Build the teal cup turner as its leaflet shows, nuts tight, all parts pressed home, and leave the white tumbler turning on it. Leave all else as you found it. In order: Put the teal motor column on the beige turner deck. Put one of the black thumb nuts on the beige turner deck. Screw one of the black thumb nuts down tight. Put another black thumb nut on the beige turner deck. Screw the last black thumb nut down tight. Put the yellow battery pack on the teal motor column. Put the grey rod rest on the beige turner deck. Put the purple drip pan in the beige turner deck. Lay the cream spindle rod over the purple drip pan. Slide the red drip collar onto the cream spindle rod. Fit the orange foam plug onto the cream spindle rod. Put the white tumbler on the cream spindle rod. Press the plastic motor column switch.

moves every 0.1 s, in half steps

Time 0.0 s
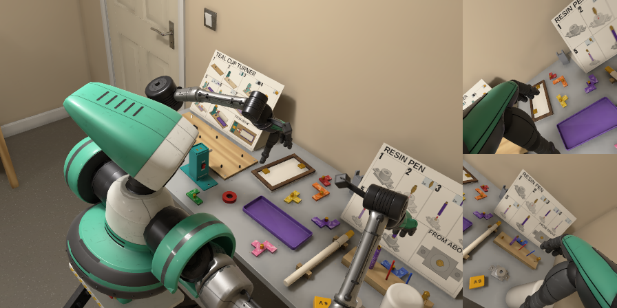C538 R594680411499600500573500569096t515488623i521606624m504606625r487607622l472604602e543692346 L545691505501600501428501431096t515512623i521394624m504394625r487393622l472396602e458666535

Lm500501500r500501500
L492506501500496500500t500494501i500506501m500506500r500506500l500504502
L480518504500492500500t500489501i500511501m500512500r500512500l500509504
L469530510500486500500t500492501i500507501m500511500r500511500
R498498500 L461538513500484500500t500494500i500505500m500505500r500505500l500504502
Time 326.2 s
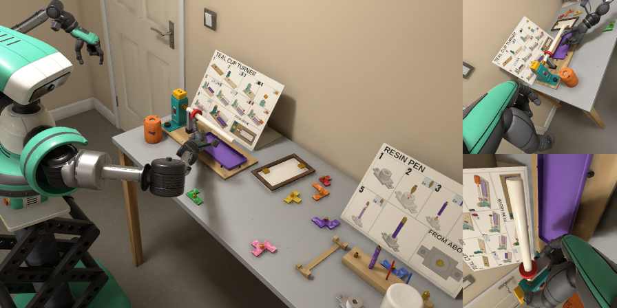C538 R482736597486472595539586531045t515506624i515588626m506544574r490540566l479539560e467691470 L374687633500600500401500489037t515489624i515418625m506457574r490460566l479461559e280684621

hold
hold
hold
Rt500498500i501503500m500500504r500500501
Rt500493501i502509501m499501521r500498512l501499504
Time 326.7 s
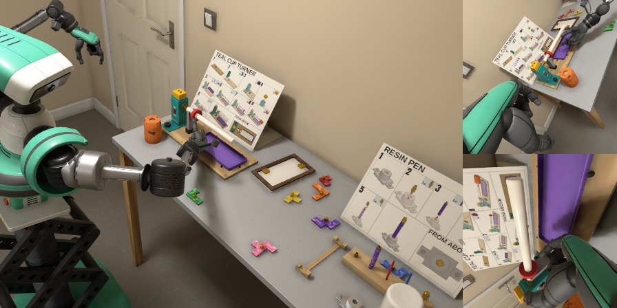C538 R482736597486472595539586532045t515506624i515588626m506544575r490540566l479539560e467691470 L374687633500600500401500489037t515489624i515418625m506457574r490460566l479461559e280684621

Rt500486500i504511500m498522542r498507537l501500525
Rt500485499i505512499m498555544r496545553l497524546
Rt500490498i504509498m499553528r496561541l492558539
Rm500538508r499551516l492562515
Rm500517499r502524500l496537497
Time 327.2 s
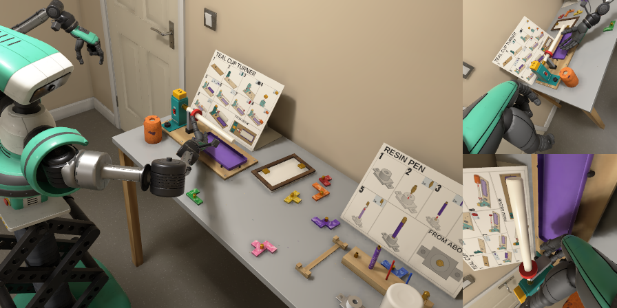C538 R482736598486472595539586532096t515489623i521603625m504601626r487597623l472595606e467691470 L374687633500600500401500489037t515489624i515418625m506457574r490460566l479461559e280684621

Ri500502499m500508499r501513498l500513495
Rt500499500l501504498
Rl500504498
hold
R498498500500498498500t500503501i500499500m500497500r500497500l499500500
R492494501497492490500t500505501i500501500m500498500r500494500l500497502
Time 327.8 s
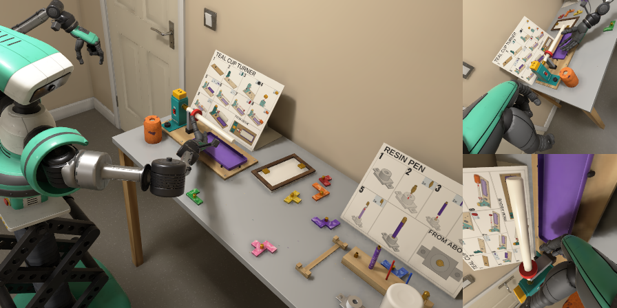C538 R481736598485472595539586532096t515488623i521600626m504606625r487606622l472604603e467692470 L374687633500600500401500489037t515489624i515418625m506457574r490460566l479461559e280684621

R482490505492486479500t500520504i500493502m500494501r500495500
R469482508485476467500t500502501i500502499m500497500
R459478513481470458500t500512502i500498501m500496501
R455476514480466454500t500493498i500506498m500500499
R453474516480466452500t500502500i500503499m500499500
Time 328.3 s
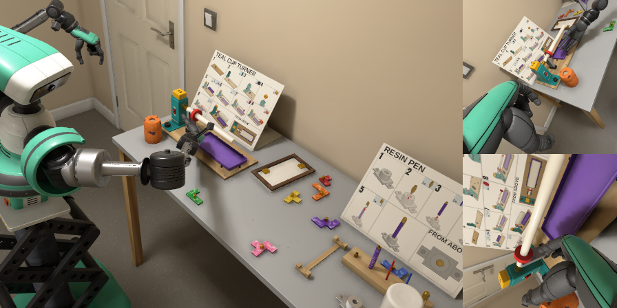C538 R472732600459492591557576532083t515501626i521597627m504600626r488601622l472601604e467685471 L374687633500600500401500489037t515489624i515418625m506457574r490460566l479461559e280684621

R453474516478466452500t500492498i500503499m500501500
R452474518478468452500t500495499
R452476518478468452500
R452476520478468450500e487452533
R452476520478470450500e492474527
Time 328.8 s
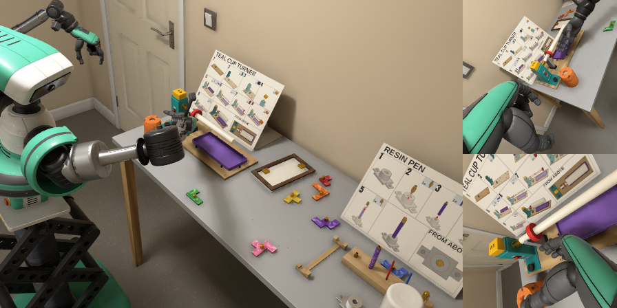C538 R461728603440526576574556539093t515493624i521600626m504601626r488601622l472601604e464670479 L374687633500600500401500489037t515489624i515418625m506457574r490460566l479461559e280684621

R452474522478470450500e489472533
R450478522478470450500e481456543
R450476524478472448500e472444550
R448480524478474448500e467448558
R448480526478474448500e461448559
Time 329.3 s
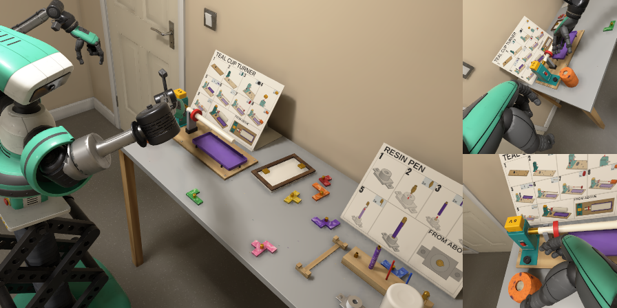C538 R447723608447569549581525553093t515493624i521600626m504601626r488601622l472601604e459659490 L374687633500600500401500489037t515489624i515418625m506457574r490460566l479461559e280684621

R448480526478474448500e453446562
R448488526478476450500e449452564
R452510526479480456500e451466566
R458534525485484465500e459486567
R472546518492490479500e482508547
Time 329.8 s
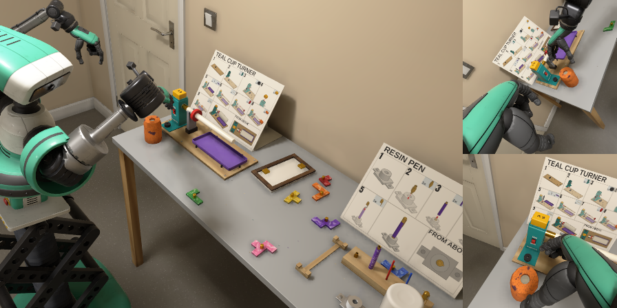C538 R435725614474593526575503566093t515493624i521600626m504601626r488601622l472601604e446649506 L374687633500600500401500489037t515489624i515418625m506457574r490460566l479461559e280684621

R487544511497496492500e506528529
R498526504e511524513
Re506510502
hold
hold
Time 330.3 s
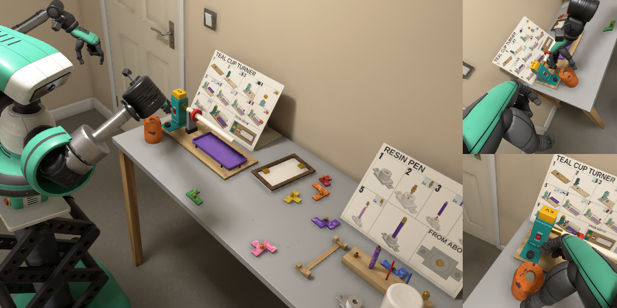C538 R434731615477594524574501567093t515493624i521600626m504601626r488601622l472601604e447653510 L374687633500600500401500489037t515489624i515418625m506457574r490460566l479461559e280684621

R498522502e509520507
R496546504e517538515
R494564506498500500500e521552520
R493564507e521558520
R493562507e514554521
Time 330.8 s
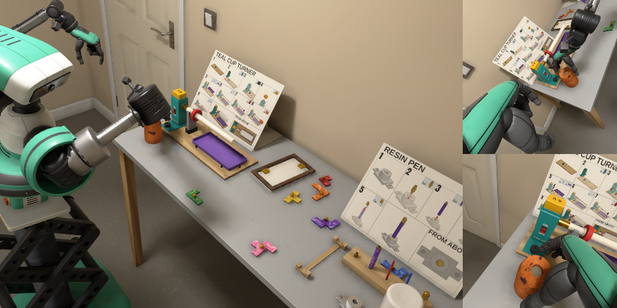C538 R432742616477594523574501567093t515493624i521600626m504601626r488601622l472601604e451662514 L374687633500600500401500489037t515489624i515418625m506457574r490460566l479461559e280684621

R493546507e513544511
R496526504
hold
hold
hold
Rt500503500i500498500m500498500r500498500l500498501
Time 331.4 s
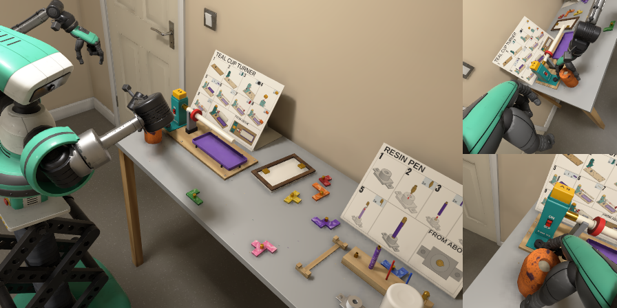C538 R432749617477594524574501567093t515493624i521600626m504601626r488601622l472601604e452668516 L374687633500600500401500489037t515489624i515418625m506457574r490460566l479461559e280684621

Rt500508500i500492500m500493500r500492500l501494503
Rt500512500i500489500m500489500r500488500l501491504
Rt500511500i500490500m500489500r500488500l501491504
Rt500509500i500491500m500489500r500495500l500491502
Rt500504500i500499500m500499500r500496500l500495501
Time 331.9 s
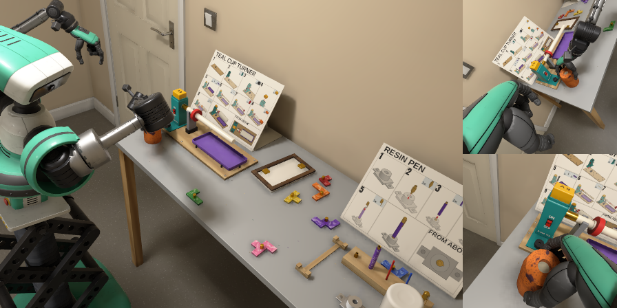C538 R432749617477594524574501567067t515506625i521587626m504589626r488588622l473589609e452668516 L374687633500600500401500489037t515489624i515418625m506457574r490460566l479461559e280684621

Rt500505500i500500499
Rt500507500i500499500m500499499r500497500
Rt500505500r500497500l500499500
Ri500497500m500496499r500497500l500498500
Rt500504500i500497500m500496500l500498500
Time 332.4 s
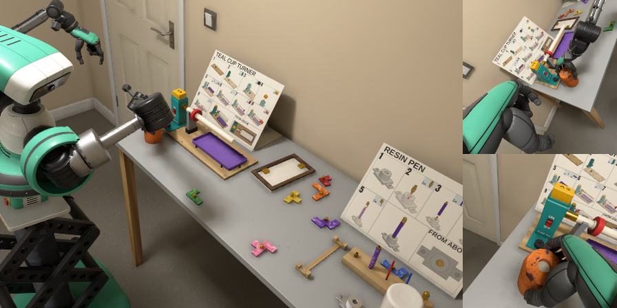C538 R432749617477594524574501567065t515508624i521587626m504589625r488584622l473586609e452668516 L374687633500600500401500489037t515489624i515418625m506457574r490460566l479461559e280684621

R500496500t500505500
R500478498l500499500
R502458496502502504500
R513450493503510516500
R527456488504518528500
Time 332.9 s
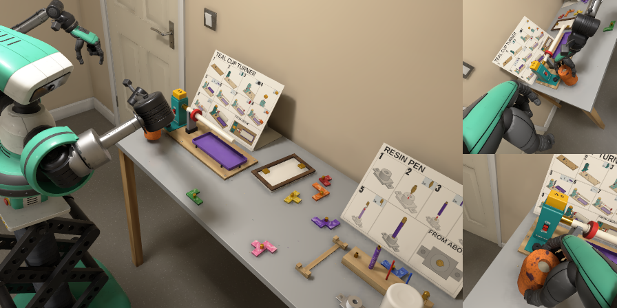C538 R433742616473593525576504565064t515508624i521586626m504588625r488583622l473584609e454666512 L374687633500600500401500489037t515489624i515418625m506457574r490460566l479461559e280684621

R535468483503524536500
R540482479503526540500t500505500i500497500m500497500r500499500l500499500e526514456
R540488479505526543500e524514454
R540488479505526543500e524522456
R538490479503526542500e523530458
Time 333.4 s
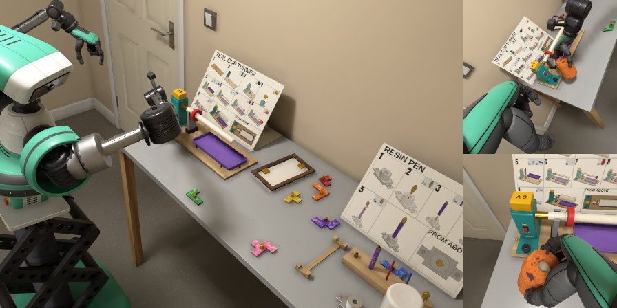C538 R441737613452580535582528549062t515509624i521585626m504587625r488582622l473583609e460670501 L374687633500600500401500489037t515489624i515418625m506457574r490460566l479461559e280684621

R538490481503526542500e519526461
R538492481505526541500e517526459
R536492479505526541500
R534494479503524540500
R530494480503522538500t500505500i500497500m500497500r500498500
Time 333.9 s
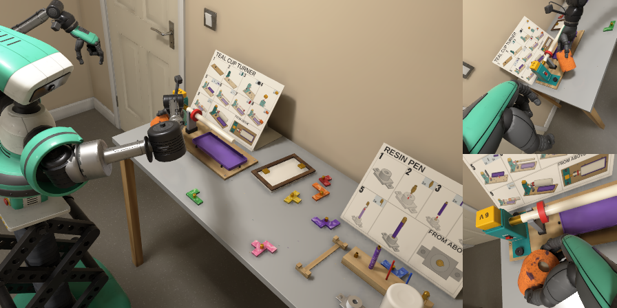C538 R450734608436558551576557531062t515509625i521585626m504587625r488582622l473583609e465677491 L374687633500600500401500489037t515489624i515418625m506457574r490460566l479461559e280684621

R523496486504518530500
R515496489502512520500
R508498495501506510500
hold
hold
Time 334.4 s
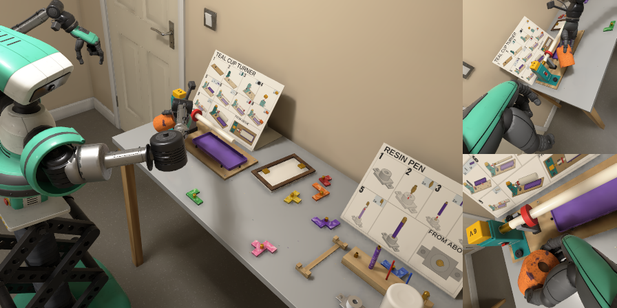C538 R454732606432544559567571524061t515510625i521584626m504586626r488581622l473583609e466681487 L374687633500600500401500489037t515489624i515418625m506457574r490460566l479461559e280684621

hold
B500498500
B500491501
Rt500506500i500497500l500499500 B500480501
B500469501
B501460500
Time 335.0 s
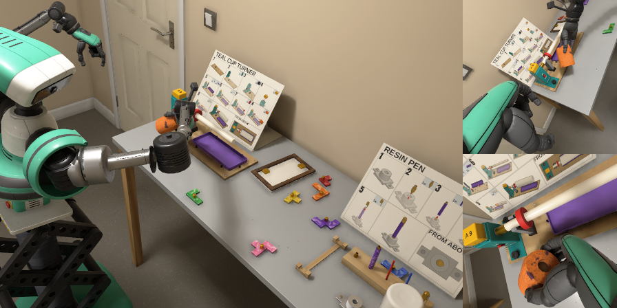C538 R458732602432544559567570524060t515511625i521584626m504586626r488581622l473582609e471681482 L378687629500600499401500489037t515489624i515418625m506457574r490460566l479461559e285684615

B501452501
B501445501
B500440502
B500436502
B500435502
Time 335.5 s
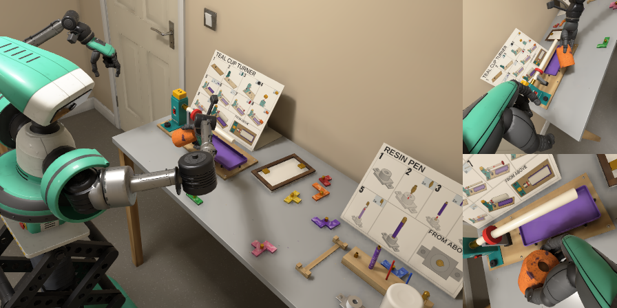C538 R477732580432544559567571524059t515511625i521584626m504586626r488581622l473582609e490681461 L397687607500600500401500489037t515489624i515418625m506457574r490460566l479461559e303684594

R500498498 B501435501
B501438501
Ri500497500m500497500r500499500l500499500 B501442501
B500449501
B500456501
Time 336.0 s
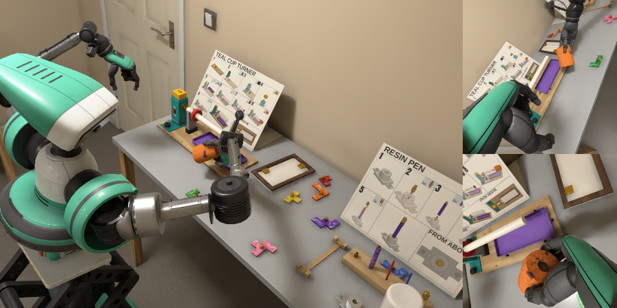C538 R498732558432544559566571525058t515511625i521584626m504585626r488580622l473581609e511681439 L418687584500600500401500488037t515489624i515418625m506457574r490460566l479461559e324684571

B500465501
B501475501
B500487500
Rr500499500
Rt500504500
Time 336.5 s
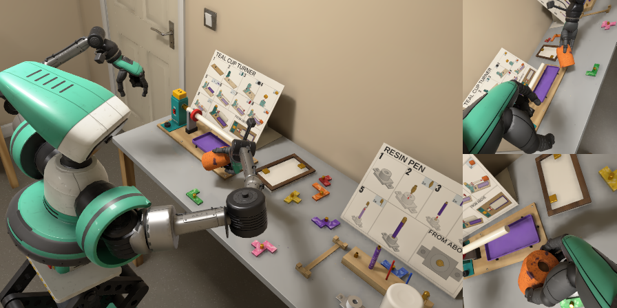C538 R505733549432544558566571525058t515511625i521583626m504585626r488580622l473581609e518681431 L425687576499600500401500488037t515489624i515418625m506457574r490460566l479461559e331684562

hold
Rt500503500
Ri500498500
Ri500499500
Rm500499500
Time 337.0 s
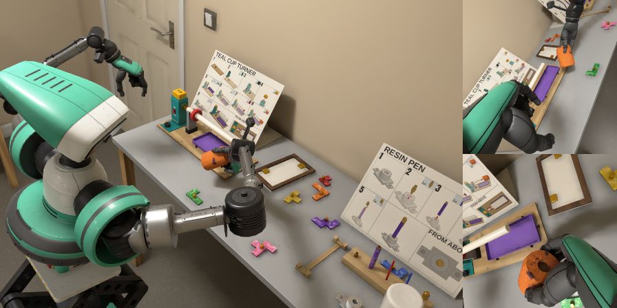C538 R505732550432544558566571525058t515511625i521583626m504585626r488580622l473581609e518681431 L425687576500600500401500488037t515489624i515418625m506457574r490460566l479461559e331684562

hold
hold
hold
R512502499499506508500i500498500
R526504502501514518500
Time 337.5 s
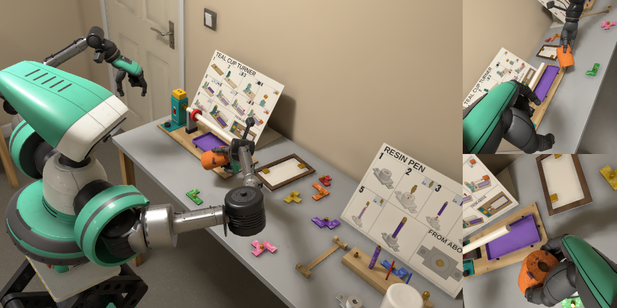C538 R505732550432543559566572524058t515511625i521583626m504585626r488580622l473581609e518681431 L425687576500600500401500488037t515489624i515418625m506457574r490460566l479461559e331684562

R540506503500522530500
R548508504499526536500
R552510506501530540500
R554512508501530542500
R553514510501530542500
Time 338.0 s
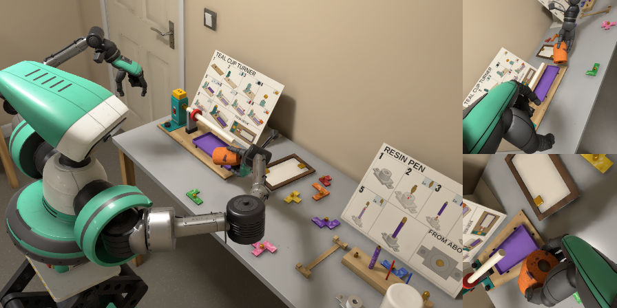C538 R518734552437522574544589510058t515511625i521583626m504585626r488580622l473581609e519689431 L425687576500600500401500488037t515489624i515418625m506457574r490460566l479461559e331684562

R553514512499530540500
R553516512499532540500
R553516514501532540500
R544516524501530540500
R532514531501526536500e491518535
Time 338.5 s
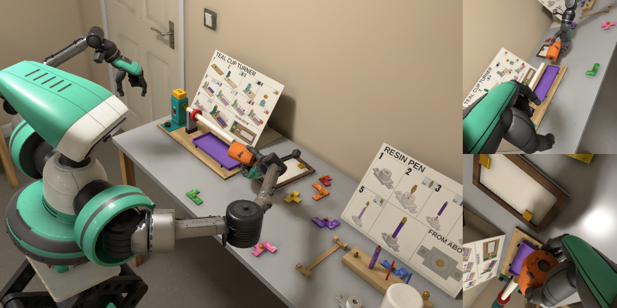C538 R532738557455503589510599502058t515511625i521583626m504585626r488580622l473581609e518697436 L425687576500600500401500488037t515489624i515418625m506457574r490460566l479461559e331684562

R507510537500518522500
R487504533499510510500
R484500521
R493498507
hold
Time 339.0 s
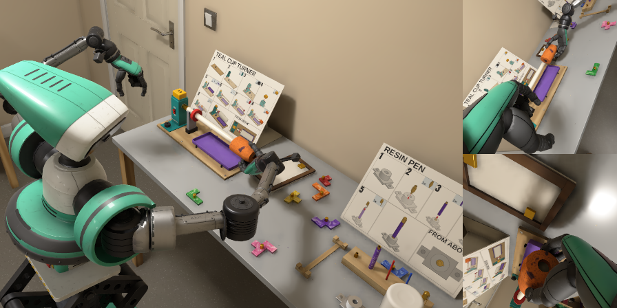C538 R531739564463499593499600501058t515511625i521583626m504585626r488580622l473581609e516698442 L424687576500600500401500488037t515489624i515418625m506457574r490460566l479461559e331684562

hold
R495498512502502500500
R488498521502502502500
R489498517502502502500
hold
